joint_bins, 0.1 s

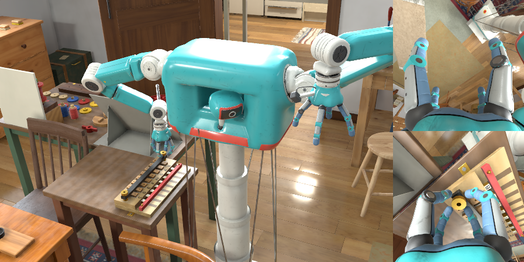R joints 4 77 -121 132 150 61 -72, -94 -373 82, 0 -1 -100, 99 11 0, 37, tips 0 -25 124, 25 0 124, 0 25 123, -25 0 123. L joints 14 123 14 123 -48 94 -51, 269 379 559, 0 0 -100, 1 -100 0, 126, tips 0 73 123, 73 0 123, 0 -73 123, -73 0 123. Torso joints 631. Base. Camera 1318 573 1162, -76 -41 -50, -45 89 -6

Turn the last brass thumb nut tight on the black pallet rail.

131 127 124 128 126 129 86 75 128 128 128 128 128 128 128 128 128 128 128 128 129 128 128 128 128 129 128 255 128 128 128 128 128 128 128 128 128 128 128 128 128 128 128 128
